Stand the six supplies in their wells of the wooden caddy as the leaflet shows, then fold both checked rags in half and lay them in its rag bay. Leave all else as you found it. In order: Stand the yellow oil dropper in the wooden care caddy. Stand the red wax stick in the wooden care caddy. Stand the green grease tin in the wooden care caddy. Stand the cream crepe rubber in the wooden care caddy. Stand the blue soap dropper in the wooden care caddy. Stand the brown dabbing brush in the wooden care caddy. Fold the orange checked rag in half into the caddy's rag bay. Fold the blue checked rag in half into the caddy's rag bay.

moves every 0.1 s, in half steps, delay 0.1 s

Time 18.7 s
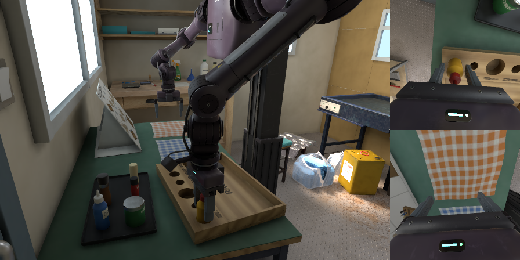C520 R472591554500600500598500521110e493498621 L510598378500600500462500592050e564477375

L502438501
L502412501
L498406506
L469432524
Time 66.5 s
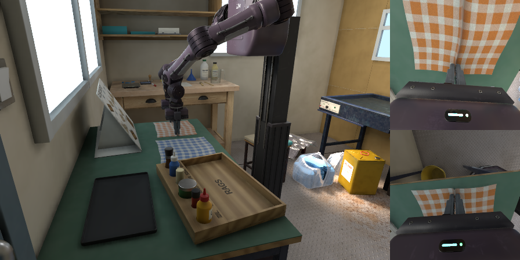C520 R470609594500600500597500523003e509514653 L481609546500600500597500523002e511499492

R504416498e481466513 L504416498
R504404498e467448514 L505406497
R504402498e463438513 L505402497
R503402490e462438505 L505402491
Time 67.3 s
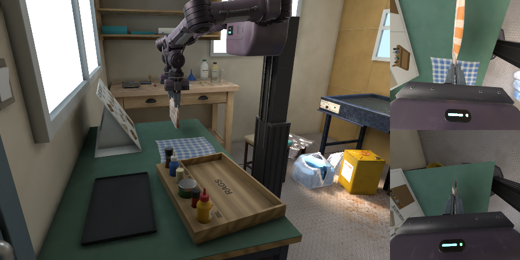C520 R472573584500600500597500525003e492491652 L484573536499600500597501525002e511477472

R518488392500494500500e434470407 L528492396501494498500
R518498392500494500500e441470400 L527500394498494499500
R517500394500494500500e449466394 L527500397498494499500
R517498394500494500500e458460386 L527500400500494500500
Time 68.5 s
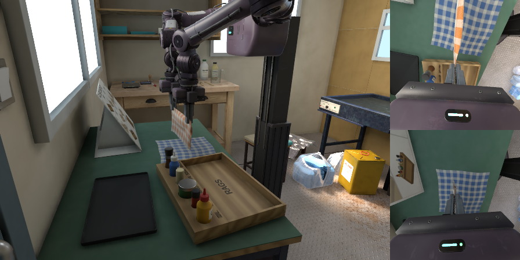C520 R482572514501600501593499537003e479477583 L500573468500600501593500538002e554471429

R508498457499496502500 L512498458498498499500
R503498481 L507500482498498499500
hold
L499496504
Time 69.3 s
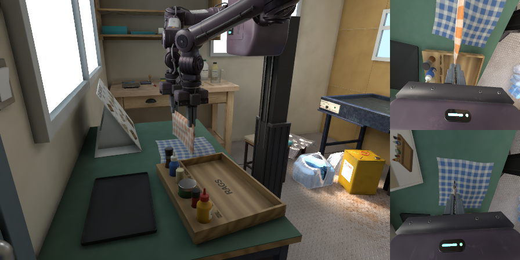C520 R482572508500600500592500539003e482475576 L501572462500600500592500539002e558470428

R503498505
R503498505 L500498506
hold
hold
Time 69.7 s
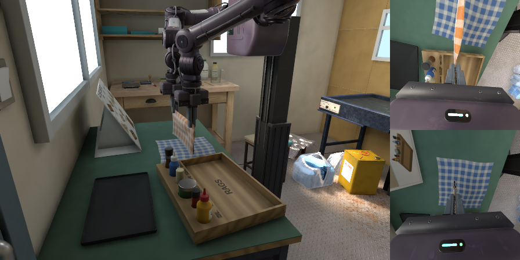C520 R483572508500600500592500539003e481475576 L501572463500600500592500539002e557470428

L503498503
B500501500
B500506500
B500514500
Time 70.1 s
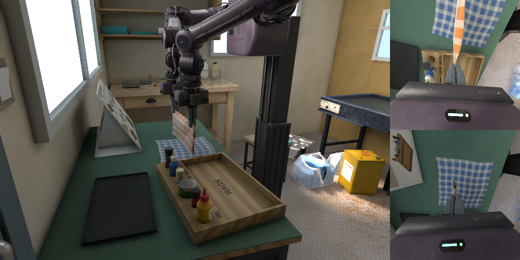C520 R483572508500600500592500539003e482475575 L502572462500600500592500539002e558470427

R503498500 B500523500
B500531500
L505500494502500501500 B500538500
L504500495 B500544501
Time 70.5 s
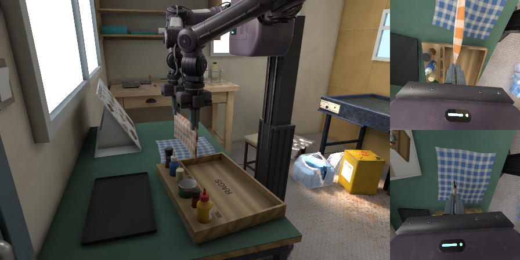C520 R486572495500600500592500539003e485475563 L505572450500600500592500539002e562470415

B500548501
B500550500
B500552500
B500553501
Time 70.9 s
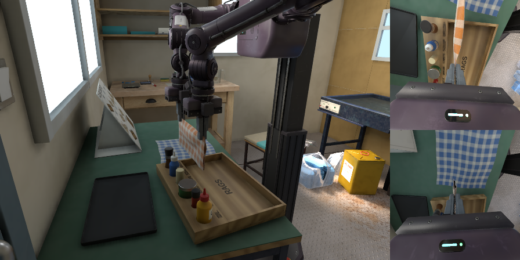C520 R493572473500600500592500539003e491475541 L512572428500600500592500539002e568470393

B500552501
B500550500
B500546500
B500541501
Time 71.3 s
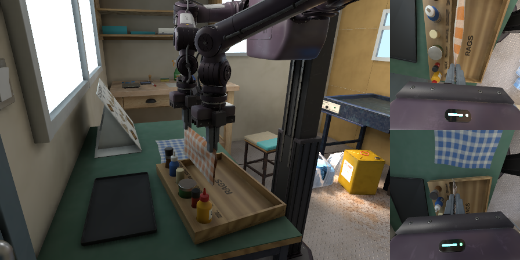C520 R499572451500600501592500539003e497475520 L518573406500600501592500539002e574470372

B500535501
B500528500
B500520500
B500511500
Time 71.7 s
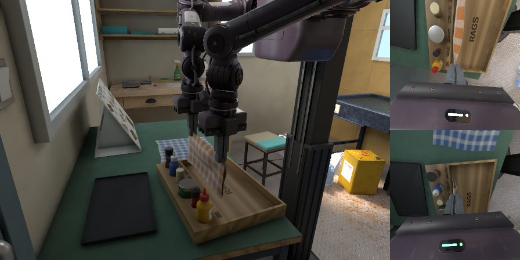C520 R503572439500600501592500539003e501475508 L522573394500600501592500539002e578470360

hold
hold
hold
hold
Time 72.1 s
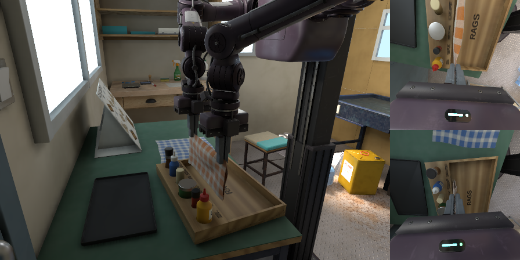C520 R502572439500600500592500539003e501475507 L521572394500600500592500539002e578470359

hold
R503520500 L501520498
R500540506 L500540503
R501552508500502500500 L502550507
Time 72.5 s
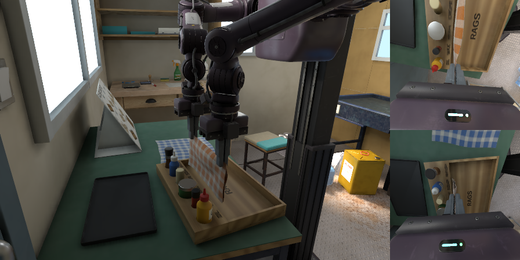C520 R503577439500600501592500539003e502477506 L522577393500600501592500539002e577472359

R507554511 L507552511499502502500
R523550517 L522548514
R538542520499500502500 L540542518
R546538520 L547538519
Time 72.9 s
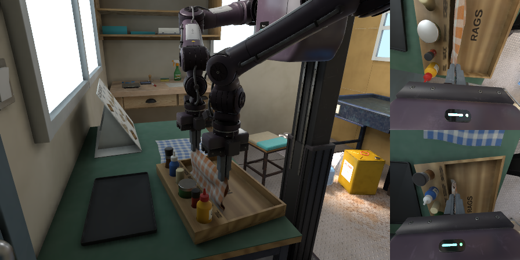C520 R507588441500600501592500538003e503484507 L526588396500600500592500538002e576477360

R546538520 L546538520
R543538521 L543538521e499512502
R541538519 L541538519e500516503
R543540521 L541538519e504518501
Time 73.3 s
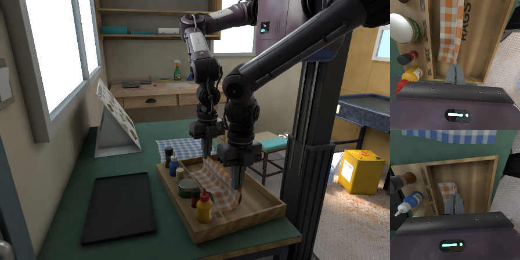C520 R516597445500600500592500538003e504490508 L535597400500600500592501538002e577480360

R544538522 L544538519
R546538520 L546538520
R543536521500500500513e510522495 L544536519500500500513e514530502
R535530517 L535530517e514528502
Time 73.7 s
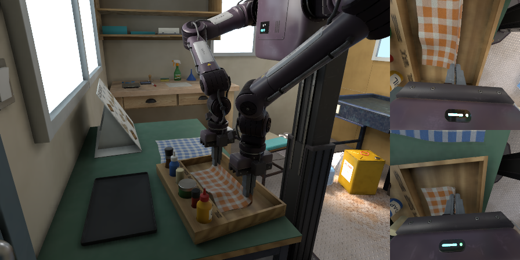C520 R526605449500600500592500538003e505496508 L545606404500600500592500538002e580485360

R525522514 L527522512
R513512509 L513510509
L505502504
hold
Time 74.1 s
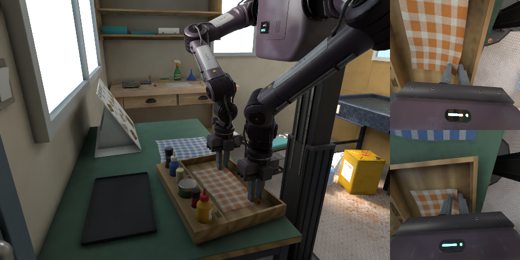C520 R529609451500600500592500538016e506498508 L548609405500600500592500538015e581488360

hold
R502498501
hold
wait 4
R499500504 L499498504
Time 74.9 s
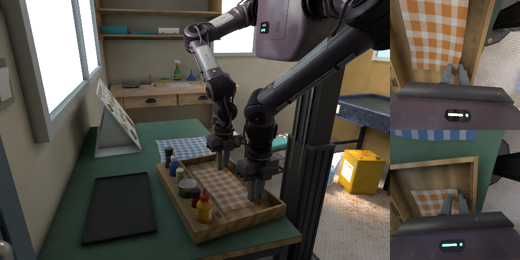C520 R529609451500600500592500538016e506498508 L548609405500600500592500538015e581488360

L498498506
hold
hold
hold
R512484508 L515484507
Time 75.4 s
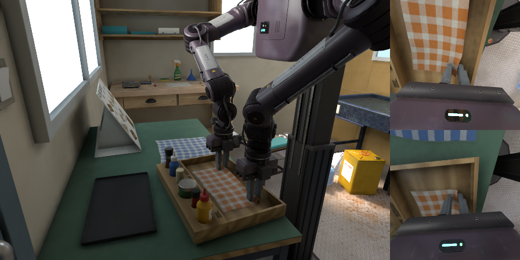C520 R529609451500600501592500538016e506498508 L548609405500600500592500538015e580488360

R522466511 L525466511
R518440510 L519440508
R505420510500500500535 L502422510500500500535
R480430533500502500500 L476432532500502500500
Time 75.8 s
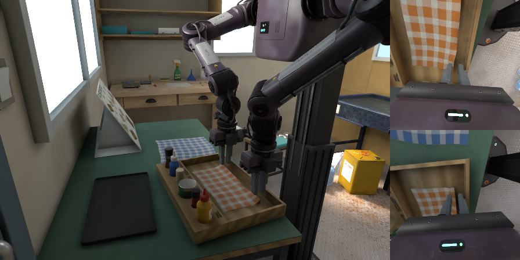C520 R532599452499600500592500538016e503492511 L551599407499600500592500538015e586483358

R458456564500504500500e467460564 L451454561498504499500e425500518
R448480587500506500500e467468582 L437478583498506499500e392512537
R445494595501506498500e475476591 L435492592498506499500e389520550
R448498595501506498500e484480594 L438498594500506500500e397522560
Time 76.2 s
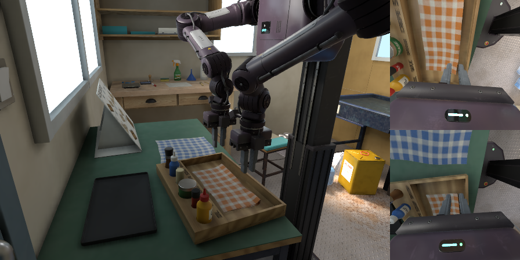C520 R523591467499600500594501535034e496485529 L540591420500600500594500535031e567485365

R451498595500508500500e491478594 L442498593500506500500e407520563
R454498595500508500500e497478597 L443498588500506500500e415520572
R452498593500506500500e505478596 L442498590500506500500e421516577
R450500594500506500500e512478591 L438498592500508500500e429516584
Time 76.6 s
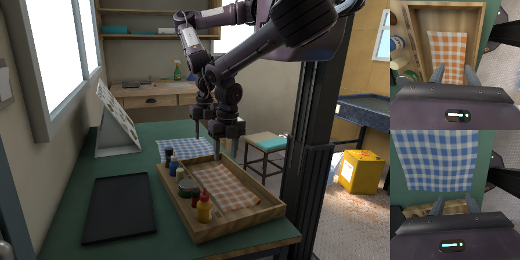C520 R511591487500600500595500530051e496480550 L526591440500600500595500531050e547489381

R448500595500506500500e519478589 L438498592500508500500e438514586
R448500595500506500500e524480586 L438498592502506501500e445510590
R450498594500506500500e533492585 L439498590502506501500e451504592
R451498592500506500500e538500582 L441498589500506500500e459504594
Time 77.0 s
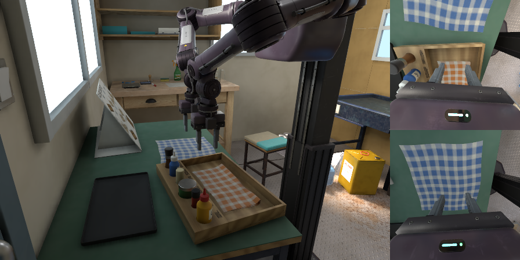C520 R499591508500600500597500526051e501476570 L512591461500600500597500526050e535491401

R453498589502506501500 L442498584499506502500
R463498571502506501500 L456498567500506503500
R474498549 L468498547502504501500
R489498522500502500500 L485498521
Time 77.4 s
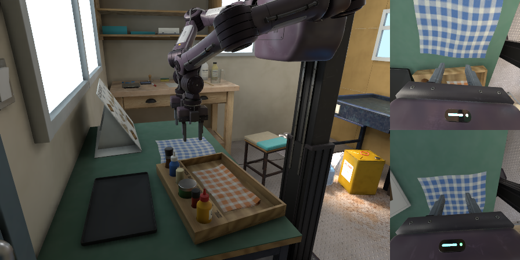C520 R490591526500600500598500522051e508475582 L500591478500600500598500521050e530492418

R497498503
hold
hold
hold
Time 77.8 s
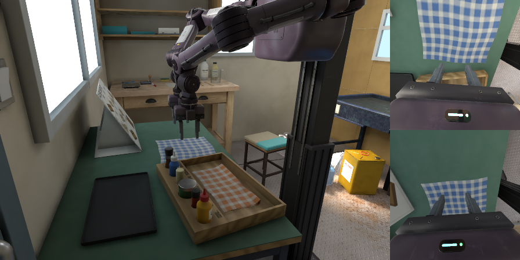C520 R488591527500600500598500521051e509475583 L499591479500600500598500521050e530492419

hold
hold
R505498497 L504500495
hold
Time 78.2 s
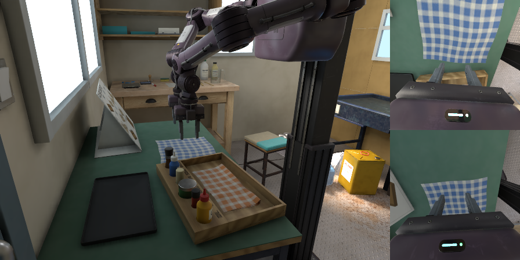C520 R488591528500600500598500521051e509475583 L499591479500600500598500521050e530492419

hold
hold
hold
R502526501 L503524500
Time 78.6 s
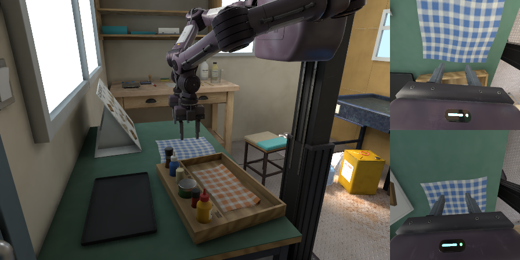C520 R489591527500600500598500521051e509475583 L499591479500600500598500521050e530492419

R500554500 L506554500
R501572498 L506572500
R501574498 L503574500
R503558500 L503558500
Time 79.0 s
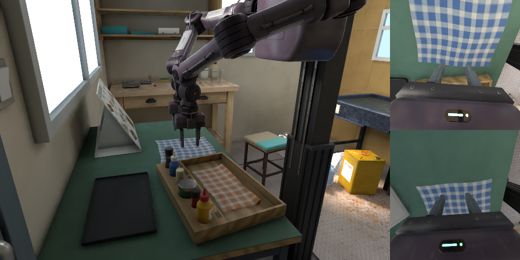C520 R489603528501600500598499521051e506483578 L499603479500600500598500521050e532500423

R503538500 L504538501
R503526500 L504528498
R504522498 L504522498
R503512497 L504512498
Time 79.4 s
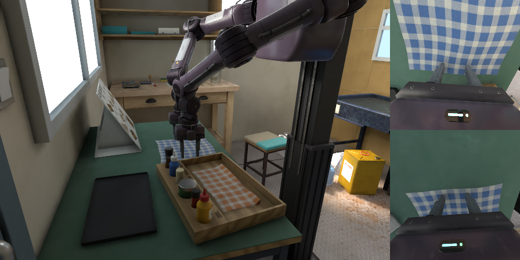C520 R489612528500600500598500521051e506487575 L499612479500600500598500521050e533504426

hold
hold
R501504498500500500492 L501504498500500500492
hold
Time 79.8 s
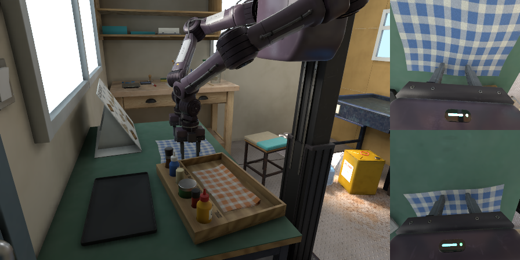C520 R489613528500600500598500521051e506488575 L499613479500600500598500521050e533504427

hold
Re503510500
R501504498500500500492
Re506512505 L504504498500498500492
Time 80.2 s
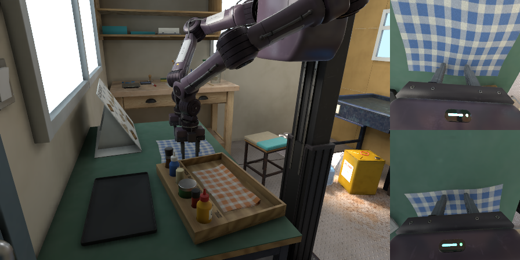C520 R488613527500600500598500521037e506488575 L499613479500600500598500521043e533504427

R503504500500498500492
L503504497502500501492
R503504500500500500492
L500504497500498500492
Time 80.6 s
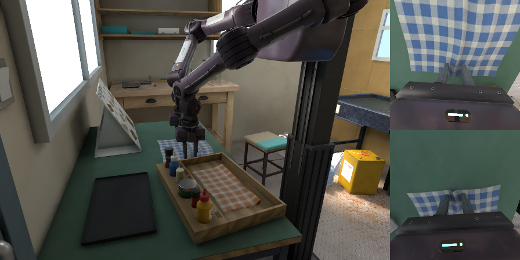C520 R488613527500600500598500522023e507489576 L500613479500600500598500521029e533504426

R503504500500500500492
L503504497500500500492
R503504500500498500493
L503504497500500500494
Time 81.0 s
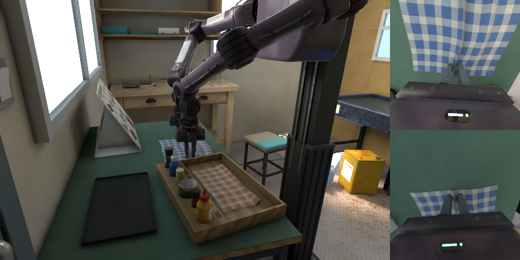C520 R488613527500600500598500522009e507489576 L500613479500600500598500522015e533504426

R504504501500500500497
L503504497500500500497
R503504500500500500497
L504504498500500500497
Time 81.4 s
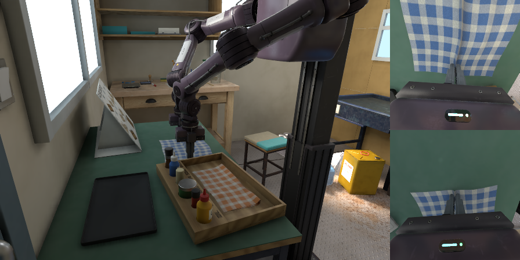C520 R488613527500600500598500522003e507489576 L499613479500600500598500522003e533504427

hold
hold
hold
R504486501 L504486498e495488496
R504464501 L504464498e492476485
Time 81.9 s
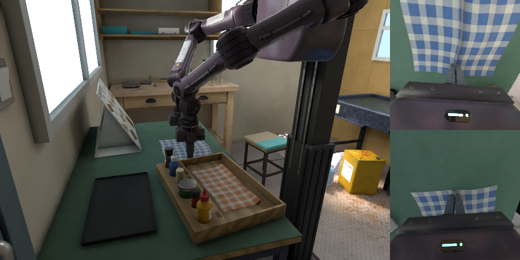C520 R488613527500600500597500522003e507489577 L499613479500600499598500522002e533503426

R501438498 L503438497e488468477
R504420498 L505420497e488460471
R506408500 L505410497e488456474
R504404498 L503406497e488456480
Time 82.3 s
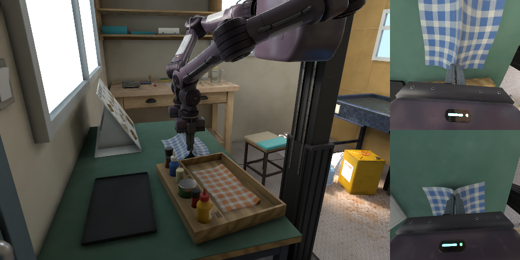C520 R489598528500600500598500522003e509480583 L499598479499600500598501522002e530495420

R502406494 L504404493e488450480
R503410487 L506408484500498500500e489436473
R508422460501498498500 L511422459e495426456
R513440432501496498500 L519442432501496498500e505436441
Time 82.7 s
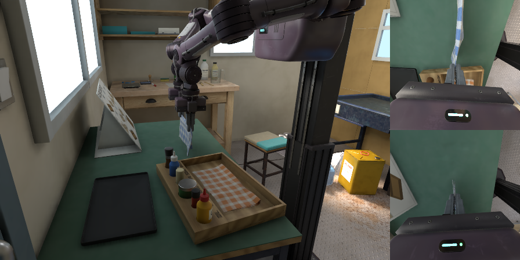C520 R489578525500600499598501522003e510473586 L500578477499600500597501522002e528481412

R517466409503494500500 L525468411501494498500e521458423
R517486396502494501500 L527488400500494500500
R518498395500494500500 L527498397498494499500
R519498398500494500500 L527500400498494499500
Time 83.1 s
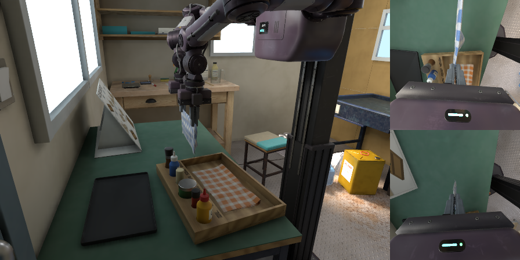C520 R492572505500600500596500526003e500473569 L505572457499600500596501526002e535475393

R519498398500494500500e466504401 L527500403500494500500
R520500399500494500500 L529498401500494500500
R519500398499494502500 L529498401498494499500
R519500398499494502500 L529500401498494499500e563486438
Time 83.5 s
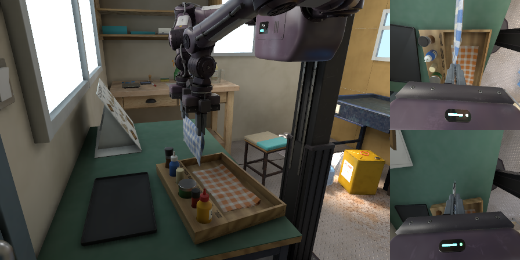C520 R495572482500600501595500531003e495475547 L510572435500600500595500531002e548473376

R519498398499494502500 L527500400500494500500e569486443
R517498399498494499500 L526498401500494500500e571490447
R517498399498494499500 L526498401500494500500
R517500402499494502500 L526502404498494499500
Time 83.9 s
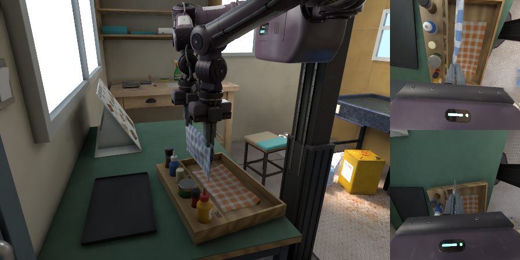C520 R499572459500600500594500535003e495477525 L516572413500600500594500535002e565471364

R517508412499494502500e526504404 L526508414
R512516427 L521516429499496502500
R507524458499498502500 L512524458499496502500e529518491
R503530487 L504530485e504520498
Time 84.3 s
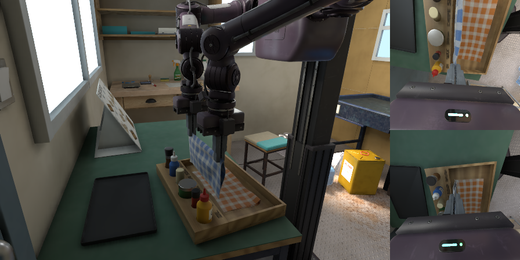C520 R502575440500600500593500538003e501479509 L521575395500600500592500538002e576472359

R499520502 L500518500
L499504504
hold
L504498501
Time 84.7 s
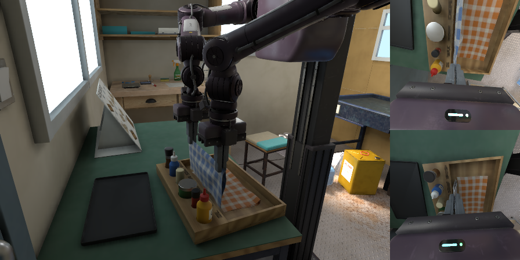C520 R502578440499600500592501538003e501481508 L521578394500600500592500538002e576473360

R504498501
hold
R502502504 L500502503
R505518507 L505518507
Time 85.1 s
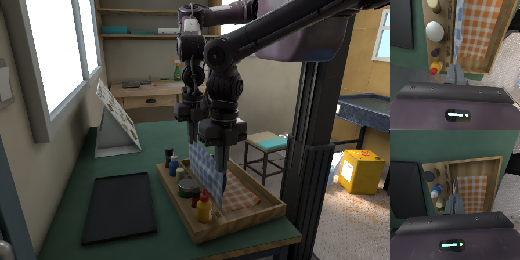C520 R502578439499600500592501538003e501481508 L521579394500600500592500538002e576473360

R511536509 L511534509
R525542514 L525540514
R538540517 L538540517
R543538521 L546538520
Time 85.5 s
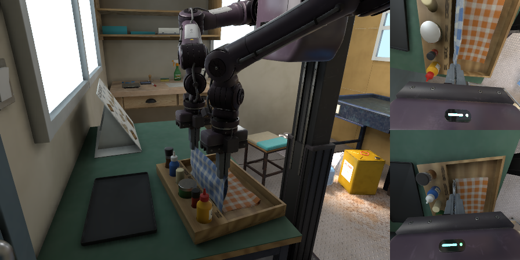C520 R506586441500600500592500538003e502486508 L525586396500600500592500538002e576477360

R544538522 L546538520
R544538522 L544538519
R543538521 L541538519
R543538521 L541538519
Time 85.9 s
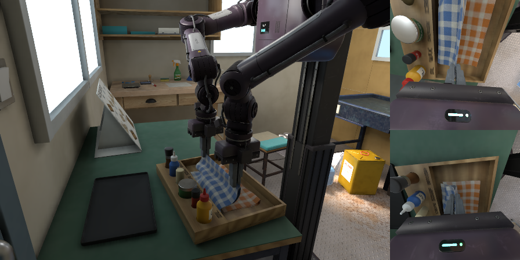C520 R515595445499600500592501538003e503492510 L534595399500600500592500539002e578481360

R543538521 L544538519
R544538519 L546536520e500514503
R544536519500498500513 L543536521500500500513
R535530517 L534530516
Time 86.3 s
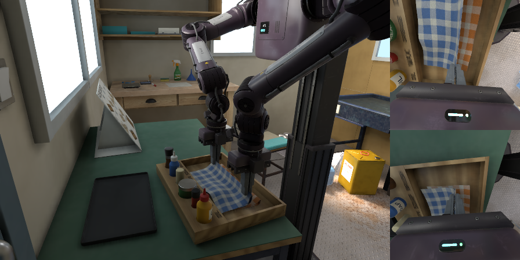C520 R525604449499600500592500538003e505498510 L544604403500600500592500538002e579485360

R525522514e505510497 L527522512
R513510509 L515510507
R505502504
hold
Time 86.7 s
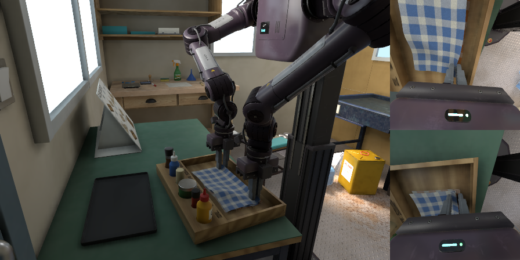C520 R529608451499600500592501539016e506500510 L548608405500600500592500538015e580487360

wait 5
R500498503 L500498503
hold
hold
hold
R512488508 L512488508
